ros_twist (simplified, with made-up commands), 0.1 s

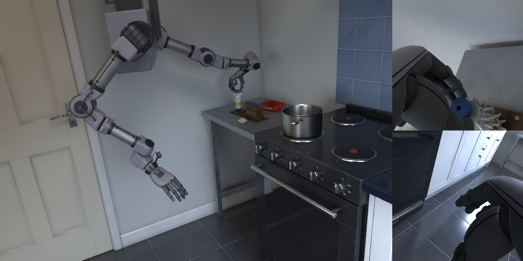R 116 -285 757, 31 9 -95, 66 -74 15, 96, tips 15 -12 123, 26 105 124, 5 106 125, -16 106 122, -40 102 103. L 517 506 1004, 0 0 -100, 93 -38 0, 25, tips 14 -23 125, 22 -62 125, 5 -63 126, -12 -43 56, -28 -41 51. Camera 246 -1554 1476, -1 94 -33, 99 -3 -10

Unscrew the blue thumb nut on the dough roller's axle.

right_twist: {linear: {x: 0.000, y: 0.000, z: 0.000}, angular: {x: 0.00, y: 0.00, z: 0.00}}
right_gripper: {position: 0.096}
right_thumb: {thumb_x: 0.000, thumb_y: 0.000, thumb_z: 0.000}
right_index: {index_x: 0.000, index_y: 0.000, index_z: 0.000}
right_middle: {middle_x: 0.000, middle_y: 0.000, middle_z: 0.000}
right_ring: {ring_x: 0.000, ring_y: 0.000, ring_z: 0.000}
right_little: {little_x: 0.000, little_y: 0.000, little_z: 0.000}
left_twist: {linear: {x: 0.000, y: 0.000, z: 0.000}, angular: {x: 0.01, y: 0.04, z: -1.13}}
left_gripper: {position: 0.027}
left_thumb: {thumb_x: -0.001, thumb_y: 0.015, thumb_z: 0.001}
left_index: {index_x: 0.001, index_y: -0.014, index_z: 0.001}
left_middle: {middle_x: 0.000, middle_y: -0.012, middle_z: 0.000}
left_ring: {ring_x: 0.000, ring_y: 0.000, ring_z: 0.000}
left_little: {little_x: 0.000, little_y: 0.000, little_z: 0.000}
